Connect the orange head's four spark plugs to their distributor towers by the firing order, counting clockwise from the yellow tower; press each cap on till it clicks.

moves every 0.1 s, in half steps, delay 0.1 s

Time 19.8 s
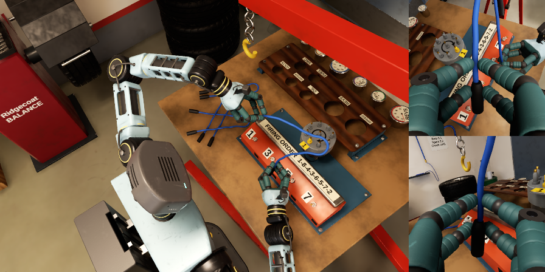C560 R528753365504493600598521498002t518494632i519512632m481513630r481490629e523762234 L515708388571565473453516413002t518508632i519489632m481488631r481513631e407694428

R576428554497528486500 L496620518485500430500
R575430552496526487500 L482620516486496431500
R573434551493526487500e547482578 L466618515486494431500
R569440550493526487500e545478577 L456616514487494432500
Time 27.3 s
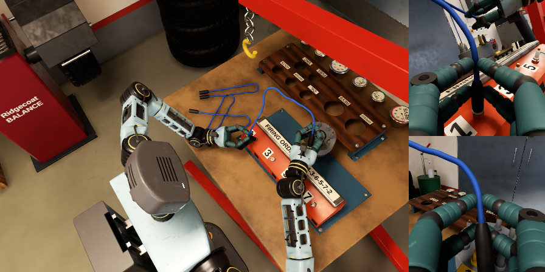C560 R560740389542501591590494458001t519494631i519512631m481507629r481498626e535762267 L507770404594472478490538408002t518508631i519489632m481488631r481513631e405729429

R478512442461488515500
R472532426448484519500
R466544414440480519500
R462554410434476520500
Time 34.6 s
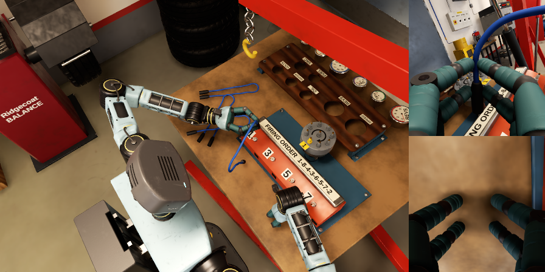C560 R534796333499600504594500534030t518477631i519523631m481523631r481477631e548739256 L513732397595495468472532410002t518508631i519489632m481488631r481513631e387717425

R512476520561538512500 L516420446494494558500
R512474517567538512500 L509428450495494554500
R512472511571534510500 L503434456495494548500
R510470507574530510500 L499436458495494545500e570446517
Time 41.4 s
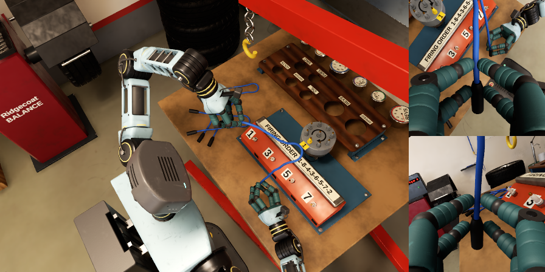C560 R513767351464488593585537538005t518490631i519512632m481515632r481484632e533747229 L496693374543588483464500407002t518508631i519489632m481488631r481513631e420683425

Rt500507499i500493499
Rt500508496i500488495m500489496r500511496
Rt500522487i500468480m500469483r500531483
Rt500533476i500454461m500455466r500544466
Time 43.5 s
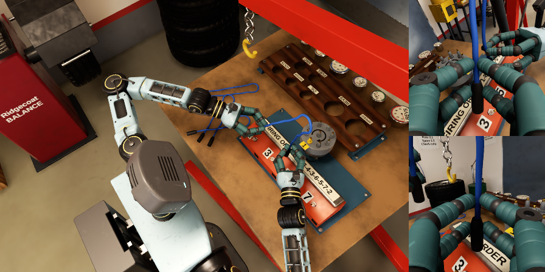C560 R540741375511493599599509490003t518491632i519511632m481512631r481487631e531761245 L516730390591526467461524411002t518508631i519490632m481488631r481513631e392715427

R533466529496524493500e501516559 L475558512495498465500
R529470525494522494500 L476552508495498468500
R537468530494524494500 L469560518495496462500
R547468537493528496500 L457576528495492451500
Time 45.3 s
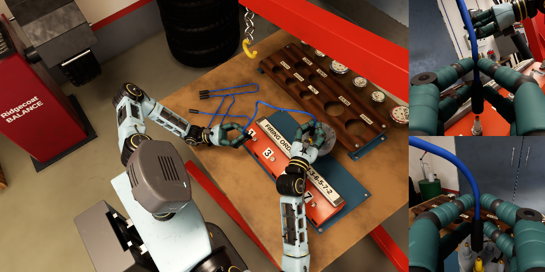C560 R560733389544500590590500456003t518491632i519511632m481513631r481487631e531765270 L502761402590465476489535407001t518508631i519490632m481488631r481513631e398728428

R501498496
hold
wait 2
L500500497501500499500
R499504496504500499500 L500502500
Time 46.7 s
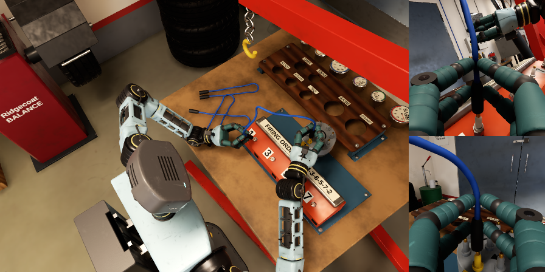C560 R560737388544493590590500456003t518491632i519511632m481513631r481487631e526769268 L503763402589462475490538408001t518508631i519490632m481488631r481513631e401730428

R500512497 L504510501
R500512497499500501500 L506510500501498504500
R499512499494500503500 L507510501502498507500
R499512499492500503500 L507510501502496510500
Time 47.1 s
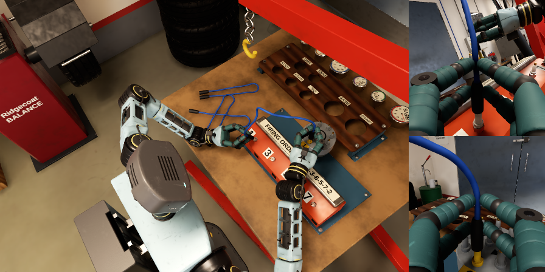C560 R560740388544493590590500456003t518491632i519511632m481513631r481487631e525770267 L504766403589462475490538408001t518508631i519490632m481488631r481513631e402732428

R500512500490500504500 L506510503502496510500
R501512499490500504500 L504510501503496511500
R501514499492500506500 L506510503503496511500
R499512499492500506500 L506510503502496510500
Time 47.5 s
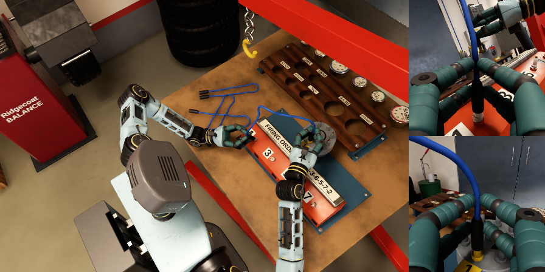C560 R560742388544499590590500456003t518491632i519511632m481513631r481487631e527769267 L505768403592468477490538408001t518508631i519490632m481488631r481513631e402731428

R499514499492500506500e514488497 L509512503502496510500
R499518499490500504500 L506512503502496510500
R500516497t500536473 L507514504
R500518497 L506516506
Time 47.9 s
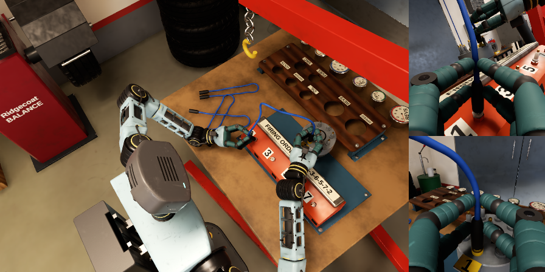C560 R560744388544503590590500456003t518491632i519511632m481513631r481487631e529767267 L506769404594473478490538408001t518508631i519490632m481488631r481513631e401731428

R500522497 L507518507
R500524497496500504500 L509518506500498503500
R500528497 L509520506500498506500
R501530499 L510520507
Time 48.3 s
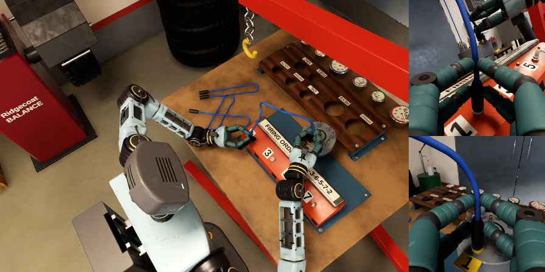C560 R560745388544503590590499456003t518491632i519511632m481513631r481488630e528767267 L507770404594474479490538408001t518508631i519490632m481488631r481513631e402731428

Rm500453458
hold
L510520507
R501520499 L510518507
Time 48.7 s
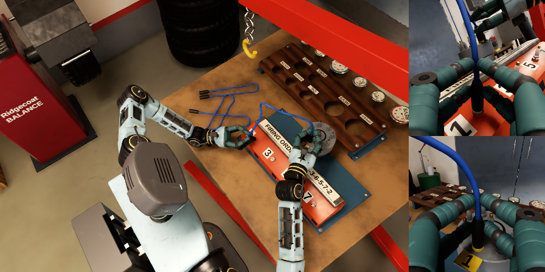C560 R560745388544503590590499456003t518491632i519511632m481514632r481489630e528768267 L507770404594474479490538408001t518508631i519490632m481488631r481513631e403731428

R501516499 L507514507
R501510499 L506510506
R503506497 L504506504
R503502497 L501504501
R503498497 L501500501
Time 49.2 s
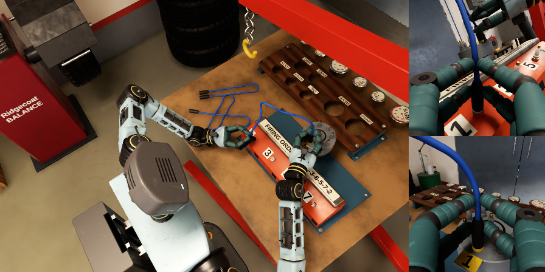C560 R560745388544505590590500456003t518491632i519511632m481514632r481488630e528768267 L507770404594475479490538408001t518508631i519490632m481488631r481513631e402731428

hold
hold
L500502500
hold
hold
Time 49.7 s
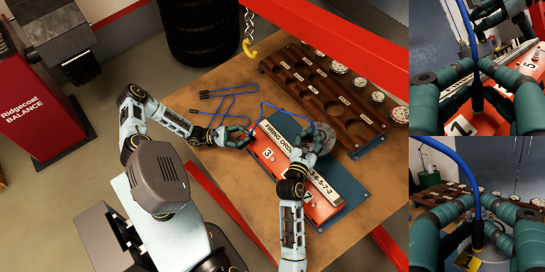C560 R560745389543506590590500457003t518491632i519511632m481513631r481488630e529767267 L507770404595475479489538408001t518508631i519490632m481488631r481513631e401731428

R500498494 L499498499
R500496494i500452455m500453459r500544461 L497494497t500466474i500546457m500545460
Rt500526482i500461470m500462472r500536474 L496494496t500475483i500538471m500537473r500463474
Rt500505495i500486491m500485492r500513493 Lt500496495i500513492m500513493r500486493
Rt500489499i500508498m500505499r500493500 Lt500512500i500491499m500493500r500506500
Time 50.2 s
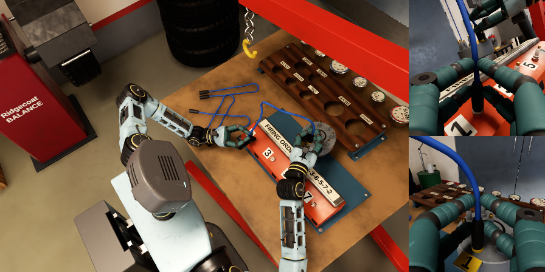C560 R560745389543506590590501457003t518491632i519511632m481513631r481488630e529767267 L507770404595476479489538408002t518508631i519490632m481488631r481513631e400730428

Rt500487500i500512499m500509499r500490500 Lt500514500i500487500m500490500r500508500
R497496494t500486502i500514501m500509500r500490501 Lt500515501i500485501m500489500r500508500
Rt500493501i500508501 Lt500506501i500492501m500493501
Rt500499500i500502500m500502500r500498500 Lt500501500i500498500m500498500r500502500
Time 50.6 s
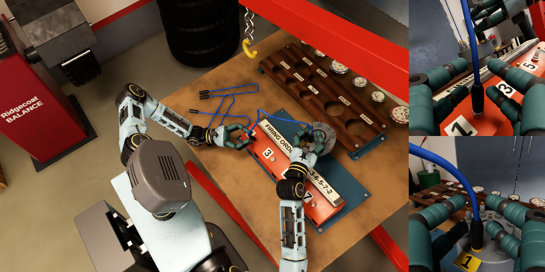C560 R560745388544506590590500456024t518479631i519519631m481520631r481480631e529767267 L506769404595476479490538408024t518521631i519480631m481480631r481520631e400730428

R500500497 L499500499t500498500
R494496489m500499500r500501500 L489500500m500501500r500499500
R488494475t500499500i500501500m500501500r500499500 L476500502t500501500i500499500m500499500r500501500
R482490464t500499500r500499500 L463502506
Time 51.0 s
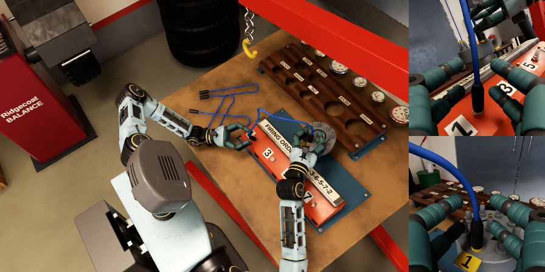C560 R560745388544507590590500456028t518478631i519522631m481522631r481478631e529767267 L506769404595476479490538408028t518522631i519478631m481478631r481522631e399730428

R481488454500498500500e506494456 L455502512500498503500r500501500
R476488438501492499500e509486433 L445502522497496511500
R473486421504486499500e508476405 L438500535496490521500
R473488404510476498500e506458375 L433500549495484537500
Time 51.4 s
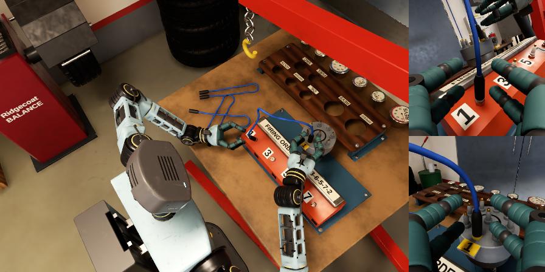C560 R557743381542507590591500458029t518477631i519522631m481523631r481477631e530766259 L499770406596478480490537408030t518523631i519477631m481477631r481523631e394727427

R473492396513468498500e503438358 L432500559494478550500
R477498397516464498500e497426361 L440498562491474558500
R480502406517464500500e492420379 L449498559490472562500
R484506415517464503500 L456498552488472564500
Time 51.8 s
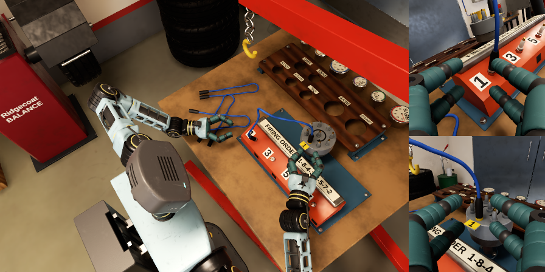C560 R552742365528500596596502472030t518477631i519523631m481523631r481477631e530758237 L488770416600503492491531405030t518523631i519477631m481477631r481523631e378716419

R487510424517464503500 L460500547488472564500
R487512430516466504500 L461500540488472564500
R490512432516468504500 L461502535488474564500
R490512435514470505500 L460502530487474565500
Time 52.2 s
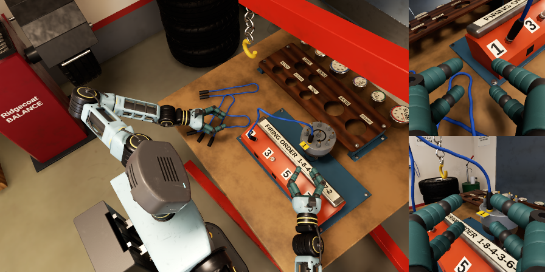C560 R549743351508491599600505493030t518477631i519523631m481523631r481477631e528746222 L481771425592540507497523403030t518523631i519477631m481477631r481523631e368707410

R492514436514470505500 L458502526486474564500
R492516436514472508500 L458502523484474565500e507510510
R492516439514472508500 L457506519484476565500
R492516439513472510500 L454508514483478567500
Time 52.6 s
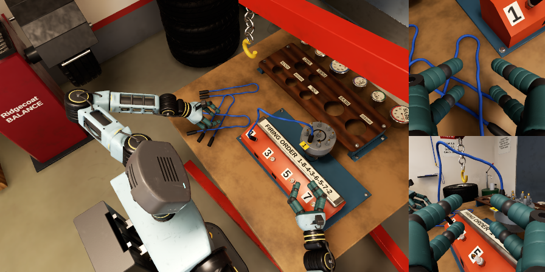C560 R547745341491483598599508511030t518477631i519523631m481523631r481477631e526738216 L474773430569571514505515401030t518523631i519477631m481477631r481523631e366707407

R492516439513474510500 L451510508481478565500
R492518439512474511500 L448514502479480565500
R490518441512476511500 L445522497479484565500
R492514445509478511500 L445532491478488560500
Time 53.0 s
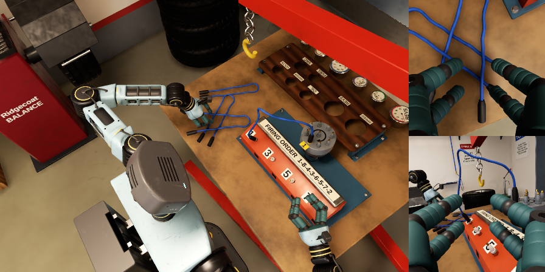C560 R545748331477475594596512526030t518477631i519523631m481523631r481477631e526734215 L465775432535593512514507401030t518523631i519477631m481477631r481523631e371709413

R492512453507482510500 L450542488481492551500
R494506466504488507500 L463546489488496536500
R495504479 L477544492493500521500
R497500489501496501500 L489530495496500510500
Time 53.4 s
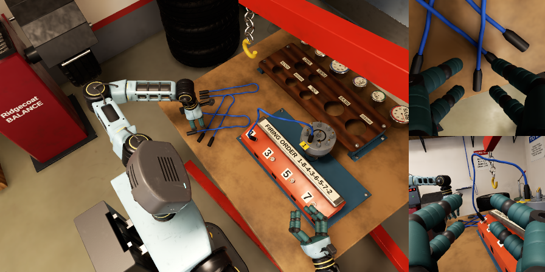C560 R544750322469470590591517537030t518477631i519523631m481523631r481477631e526732214 L456781431505600502518501402030t518523631i519477631m481477631r481523631e378712419

hold
hold
R499500499
hold
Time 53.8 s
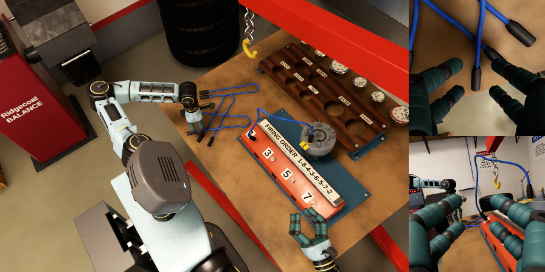C560 R544750321468469589591517539030t518477631i519523631m481523631r481477631e526732214 L454785430500600500518500402030t518523631i519477631m481477631r481523631e380713421

hold
hold
L497500500
R497500500
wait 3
